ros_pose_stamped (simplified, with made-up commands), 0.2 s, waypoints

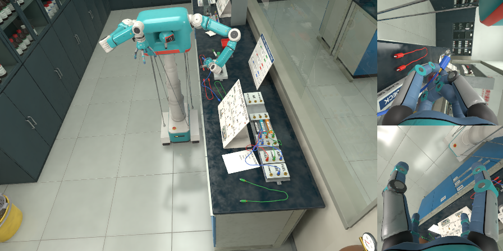R 401 -120 1290, 0 0 -100, 0 100 0, 126, tips 0 -73 123, 72 0 123, 0 72 123, -72 0 123. L 92 328 1011, -93 -31 -18, 8 -67 73, 0, tips 0 -17 96, 10 0 123, 0 16 68, -6 0 123. Base. Camera 1940 223 2226, -67 -4 -74, 3 100 -8
right_pose: {position: {x: 0.4007, y: -0.1200, z: 1.2899}, orientation: {x: 0.000, y: -1.000, z: 0.000, w: 0.001}}
right_gripper: {position: 0.1261}
right_thumb: {thumb_x: 0.0000, thumb_y: -0.0726, thumb_z: 0.1232}
right_index: {index_x: 0.0724, index_y: 0.0000, index_z: 0.1233}
right_middle: {middle_x: 0.0000, middle_y: 0.0724, middle_z: 0.1233}
right_ring: {ring_x: -0.0724, ring_y: 0.0000, ring_z: 0.1233}
left_pose: {position: {x: 0.0921, y: 0.3278, z: 1.0113}, orientation: {x: 0.744, y: -0.198, z: -0.533, w: 0.352}}
left_gripper: {position: 0.0000}
left_thumb: {thumb_x: 0.0000, thumb_y: -0.0172, thumb_z: 0.0958}
left_index: {index_x: 0.0096, index_y: 0.0000, index_z: 0.1232}
left_middle: {middle_x: 0.0000, middle_y: 0.0164, middle_z: 0.0685}
left_ring: {ring_x: -0.0062, ring_y: 0.0000, ring_z: 0.1231}
base: {forward: 0.0000, left: 0.0000, turn_left: 0.000}

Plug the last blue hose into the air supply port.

right_pose: {position: {x: 0.4011, y: -0.1201, z: 1.2897}, orientation: {x: 0.000, y: -1.000, z: 0.000, w: 0.001}}
right_thumb: {thumb_x: 0.0000, thumb_y: -0.0725, thumb_z: 0.1232}
left_pose: {position: {x: 0.1167, y: 0.3068, z: 1.0051}, orientation: {x: 0.749, y: -0.089, z: -0.553, w: 0.355}}
left_thumb: {thumb_x: 0.0000, thumb_y: -0.0233, thumb_z: 0.0852}
left_index: {index_x: -0.0016, index_y: 0.0000, index_z: 0.1173}
left_middle: {middle_x: 0.0000, middle_y: 0.0175, middle_z: 0.0788}
left_ring: {ring_x: 0.0052, ring_y: 0.0000, ring_z: 0.1165}
